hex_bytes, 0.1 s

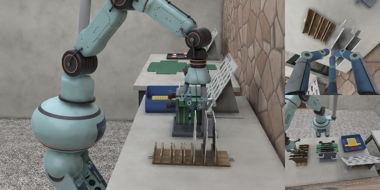R 198 417 1362, 1 100 0, 99 -1 -12, 13, tips 0 -18 145, 11 7 144, -11 6 144. Base. Camera 1429, 0 26 96, 100 1 0

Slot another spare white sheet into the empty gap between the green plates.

80080080D800800800D1C800800800800800800800800800800800800
